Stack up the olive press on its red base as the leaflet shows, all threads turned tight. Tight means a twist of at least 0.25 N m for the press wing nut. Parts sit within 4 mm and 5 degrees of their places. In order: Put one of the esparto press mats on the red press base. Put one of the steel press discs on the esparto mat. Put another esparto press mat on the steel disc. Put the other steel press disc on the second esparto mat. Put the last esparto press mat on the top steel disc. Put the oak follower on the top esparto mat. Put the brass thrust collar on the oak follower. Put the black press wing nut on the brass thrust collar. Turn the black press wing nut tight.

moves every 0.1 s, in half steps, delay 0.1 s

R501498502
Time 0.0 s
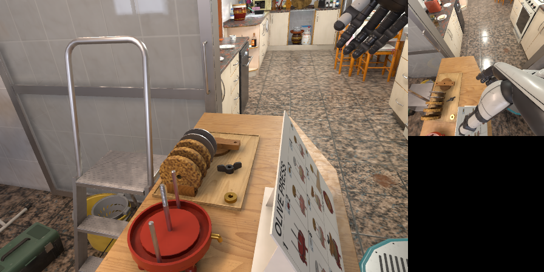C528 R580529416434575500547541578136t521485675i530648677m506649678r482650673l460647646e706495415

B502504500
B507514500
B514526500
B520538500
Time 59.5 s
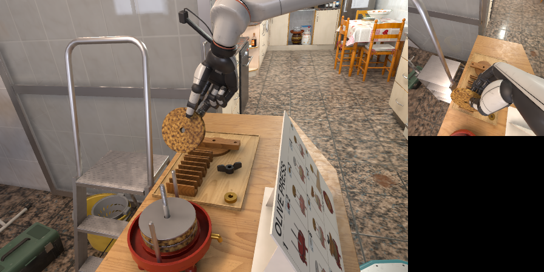C528 R488576428446579472527548583011t521552675i533584677m508584676r485560580l469559572e618501397

R500488444442498518500
R500498439442498518500
R499508435444498519500
R498516430447498517500
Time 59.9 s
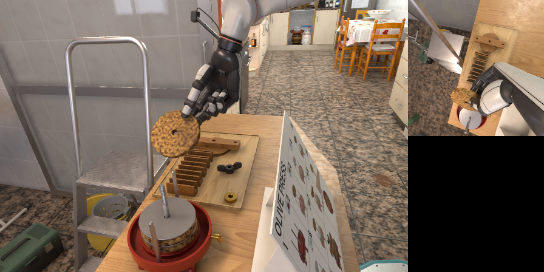C528 R486573413437553443518581556011t521552675i533584677m508584676r486561579l469559572e623498402

R498524424451498517500
R497532420451500517500
R497542413454500513500
R496548411459498513500
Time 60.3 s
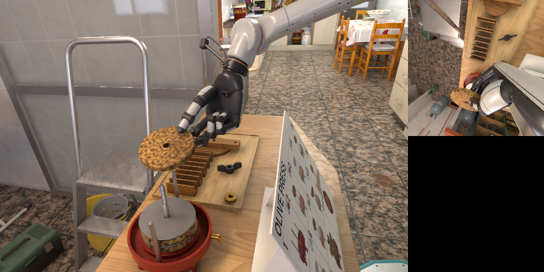C528 R484577395433521429507597522011t521552675i533584677m508584676r486561579l469559572e624498403

R497548420467500511500
R498544430477500508500
R501526463488500505500
R503510489
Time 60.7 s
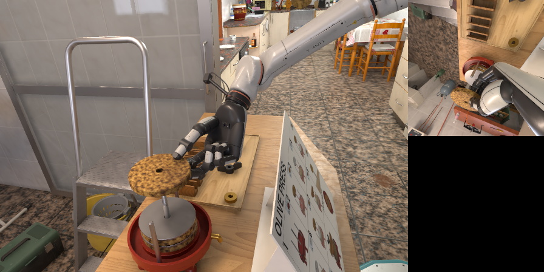C528 R482585378432501427500600501011t521552675i533584677m508584676r486561579l469559572e619501401

hold
hold
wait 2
R504498499498500499500
hold
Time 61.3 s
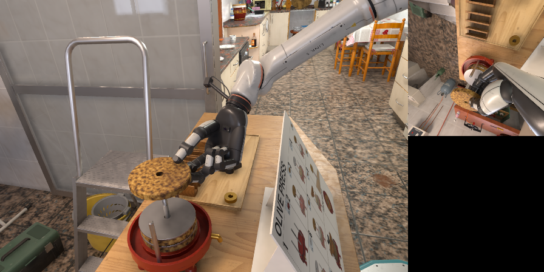C528 R483586378432500427500600501011t521552675i533584677m508584676r486561579l469559572e618502401

R504500501
R502508501
R502520499
R502524499
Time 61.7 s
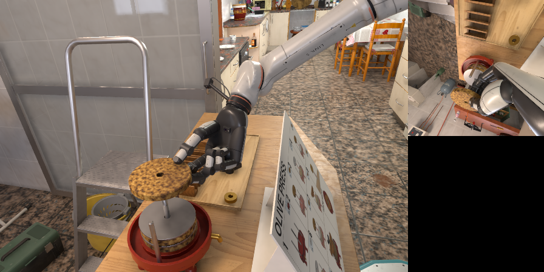C528 R483587378432500427500600500011t521552675i533584677m508584676r486561579l469559572e618502401

R504524501
R504522501t502526490
R504520501
R502510501
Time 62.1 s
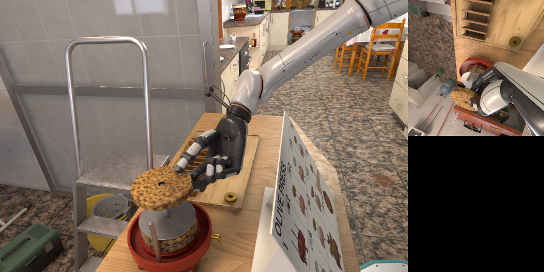C528 R483593377432500426500600500011t521552675i533584677m508584676r486561579l469559572e616504402

hold
hold
R502500499508500494500t501520493i499489496m500490496
R501502498515500486500t500507498i500496499m500497499
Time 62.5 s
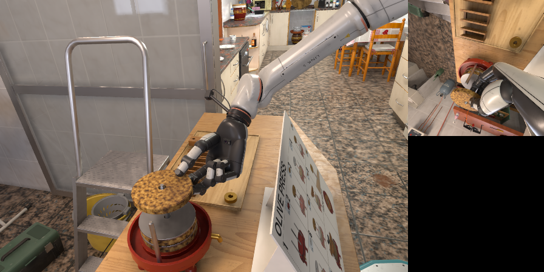C528 R483595377432500427500600500011t521552675i533584677m508584676r486561579l469559572e615505402

R497502495520500481500t500499500i500501500m500501500
R496504493523500478500t500499500i499502500
R495506490526500477500t500499500i499502500m500501500
R493508489526500477500t500498500i500502500m500502500
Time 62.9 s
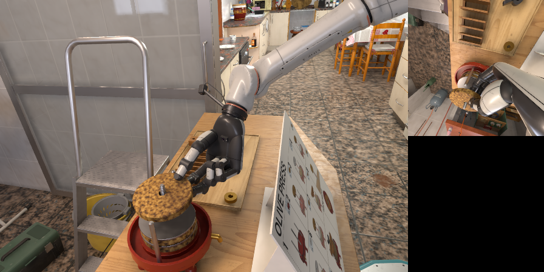C528 R483597377434519428513598514015t521550676i533586678m509586677r486561579l469559572e615504399

R493508489526500477500t500495500i500504500m500504500r500499502l500499502
R492510491528500477500t501493500i501505500m500506500r500500505
R496510493526500477500t501494501r500499506l501497507
R497510495525500478500m500502501r500495507l501498505
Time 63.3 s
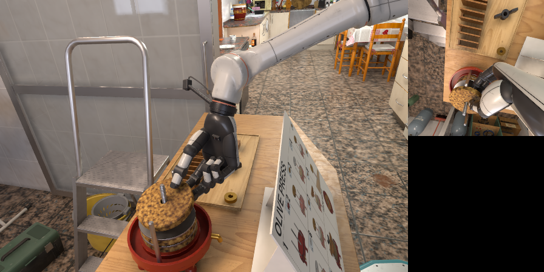C528 R481601375440545434530590533024t521545676i533590678m509591677r486561582l469558574e611508394

R500508500520502483500r500496506l502497505
R505508504514502488500r500498506l501499506
R511506512r500501505
R516504515502500499500r500500503l500501504
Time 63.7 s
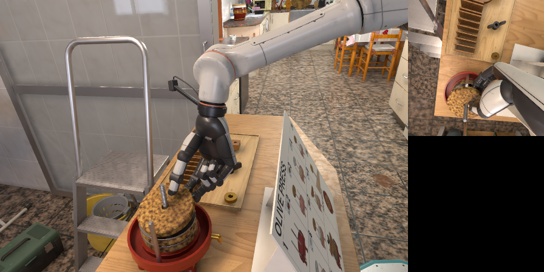C528 R481604376447562442542579545030t521541677i534592678m509593678r486557590l470555581e606514390

R519504520r500500502
R518504516
R512502510m500499500
R505500504
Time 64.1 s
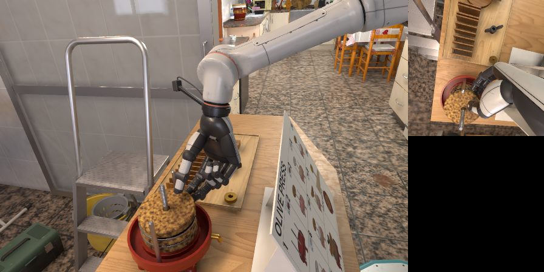C528 R484606379447563443542578546030t521541677i534592678m509593678r486557594l470556585e608511392

Ri500499500
hold
R505494506t500496500i500503500m500503500
R514482529502500499500t500491500i500509500m500509500
R525470556504500499500t500489500i500511500m500511500
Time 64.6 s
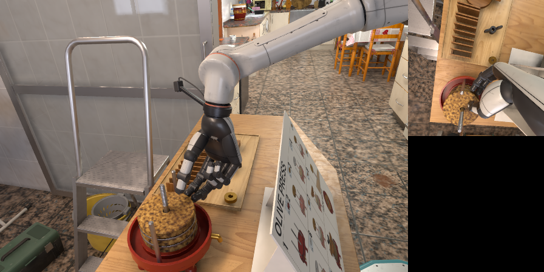C528 R485606380447563443542578546031t521541677i534592678m509593678r486557594l470556585e608511392

R528468580513498500500
R527478592521494498500m500503500
R523484597526494495500
R520490598526494495500
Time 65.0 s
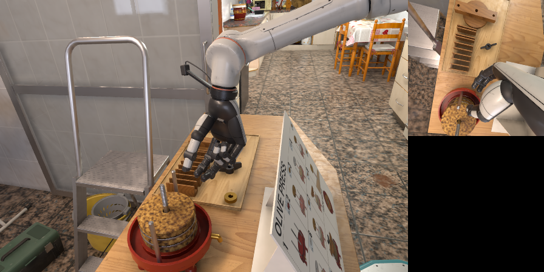C528 R490601396449568448542573554052t521530677i534603678m509603678r486557594l470556585e613506396

R520494600528494496500
R519498602529494494500
R518502599529494494500
R516506599529494494500
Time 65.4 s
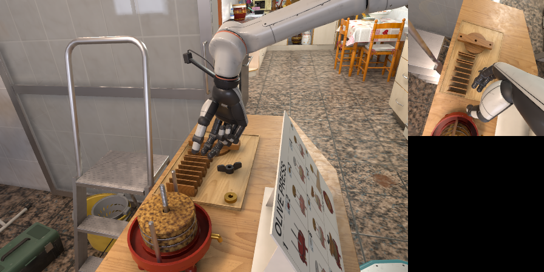C528 R495600418454579460541559570052t521530677i534603678m509603678r486557594l470556585e614506399

R516508599530494492500
R516510599530494492500
R514514598530494492500
R515518596530494492500
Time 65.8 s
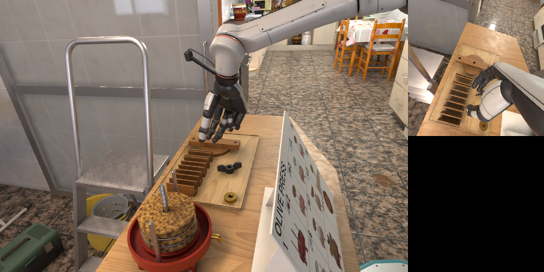C528 R498602441460588475539541582052t521530677i534603678m509603678r486557594l470556585e613507403

R515524596530492490500
R513528596530492490500
R511536593530492490500
R511542587530492490500
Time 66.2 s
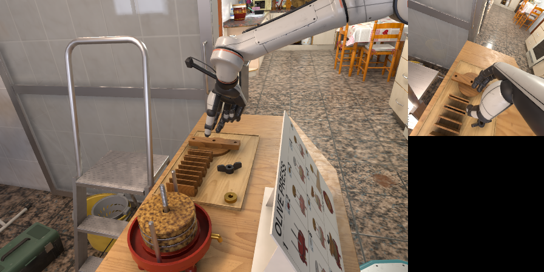C528 R502607462468594491536521591052t521530677i534603678m509603678r486557594l470556585e610512407

R511546568526492491500
R508544548519494493500
R505528526511498497500
R502510509506500500500
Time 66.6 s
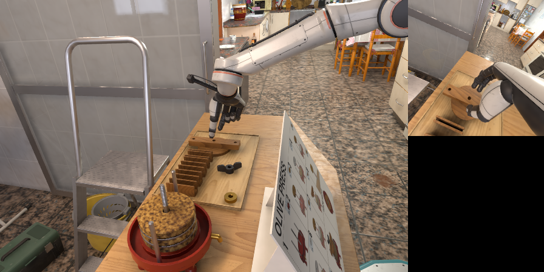C528 R504617478475597505530503595052t521530677i534603678m509603678r486557594l470556585e607518411

hold
hold
hold
hold
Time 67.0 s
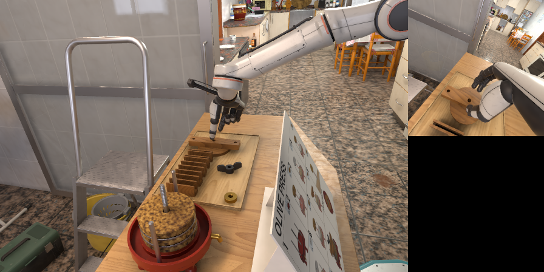C528 R504618480475597508530500595052t521530677i534603678m509603678r486557594l470556585e606519411

hold
R499514502
R497530503
R499536504500498500500
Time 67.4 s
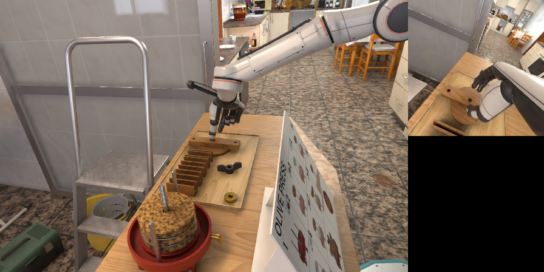C528 R504621480476597508530500595052t521530677i534603678m509603678r486557594l470556585e606519411

R501530502
R502526501
R502522501
R502512499
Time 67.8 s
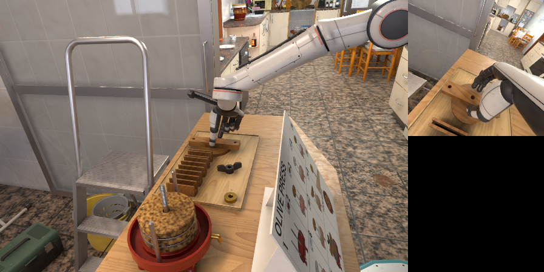C528 R503627480476597508529500596052t521530677i534603678m509603678r486557594l470556585e604523412

hold
hold
R502498501
Rt500504500i500498500m500497500
R502500501t500506500i500496500m500495500
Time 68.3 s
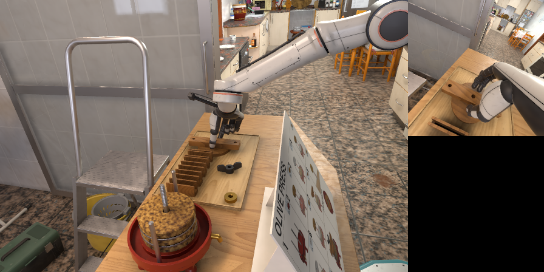C528 R504629480475597508529500596052t521530677i534603678m509603678r486557594l470556585e603523412

R502500501m500495500
R502500501t500504500i500496500m500495500
R502500501t500499500i500496500m500495500
Ri500496500m500495500
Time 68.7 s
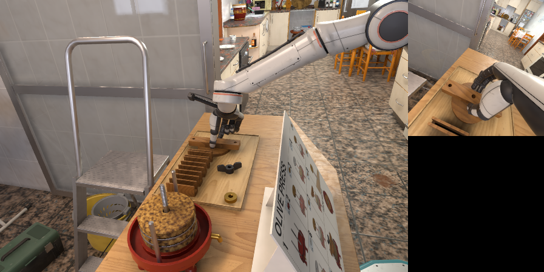C528 R503629480475597508529500596042t521535677i534599678m509597678r486557594l470556585e603524412

R502502501i500496500m500495500
Ri500496500m500495500
R501504498i500496500m500500499
R501504498i500496500m500501500
Rt500502500i500501500m500499500
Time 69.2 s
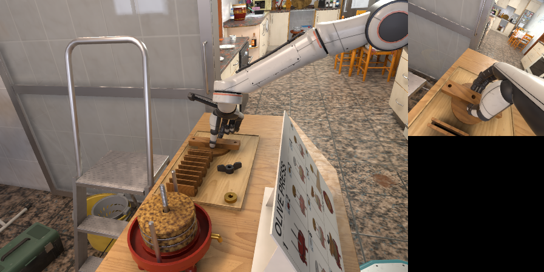C528 R503629481476597508529499596038t521533677i534593678m509593678r486557594l470556585e603524412

Rt501514498i499496499m500493499r500500498l500500498
Rt502526494i498490497m500488496r500500496l501500496
Rt503533490i498485495m499484494r500500496
Rr500500496l501501496
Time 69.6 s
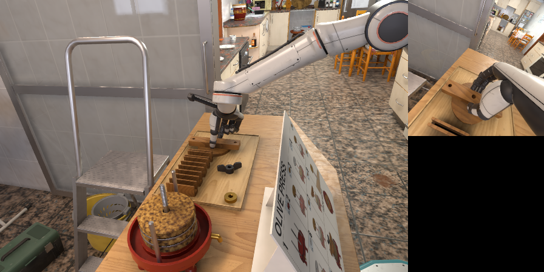C528 R503629481476597508529499596035t521536677i534592678m509592677r486557591l470556582e603524412

Rt503532490i498484495m499483494r500500496l501501496
Rr500500496
Rr500501496l500501497
Rr500501496l500501497
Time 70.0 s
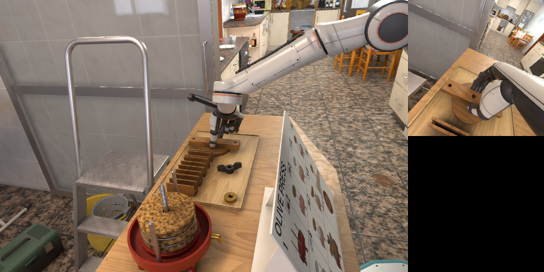C528 R503629481476597508529499596034t521537676i534592677m509592677r486557586l470557578e603524412

hold
R501498498r499501496l500501497
R501474498499498502500
R502446494499492502500
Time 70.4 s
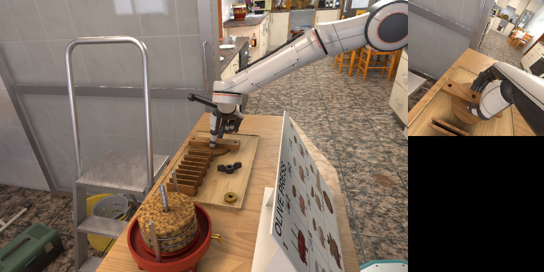C528 R503629480476597508529500596034t521537676i534592677m509592677r486558582l470558574e603524412

R497418482499480502500t502529491i498486496m499485494r500502499l500501499
R493408467500468500500t503532490i498484496m499483494r500502499
R490412451500464500500r500502499
R486418437500462500500r499502499
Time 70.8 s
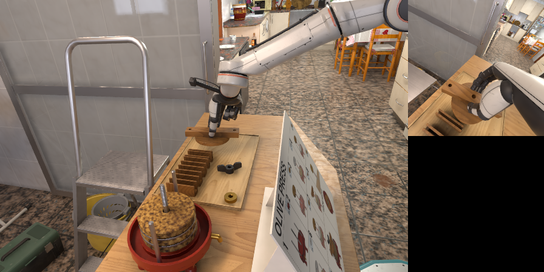C528 R502613475474597503512500599034t521537676i534592678m509592678r486560580l469560573e609514410

R484424428500462500500
R483428426500462500500
R480432421500462500500
R478434414498462499500
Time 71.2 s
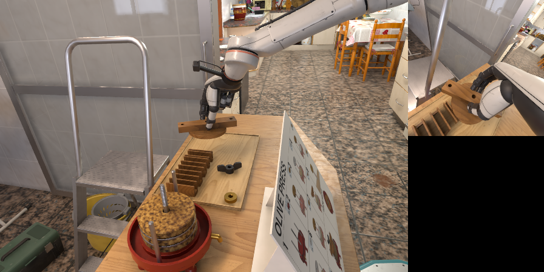C528 R497597459475597497483499599034t521537676i534592678m509592678r485561579l469560572e618503404

R477436410498462501500
R477440411498462501500
R477446410498462501500
R477450410498462501500
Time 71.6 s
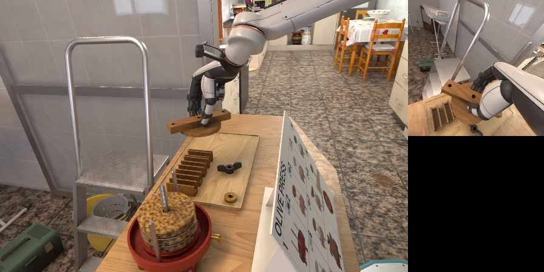C528 R492585439477597489456499590034t521537676i534592678m509592678r485561579l469560572e624497399

R477452405498462499500
R475454405500462500500
R474458400498462501500
R476464401498462501500
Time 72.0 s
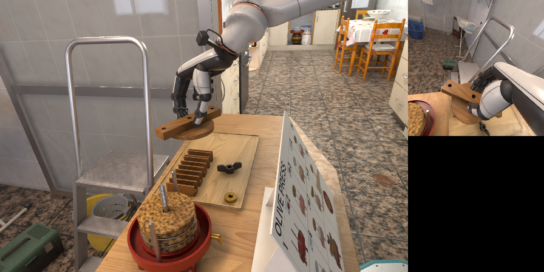C528 R486575417482597484432499573034t521537676i534592678m509592678r485561579l469560572e625496395

R473470402498462501500
R473476402498462501500
R474486400498462501500
R474494400498462501500
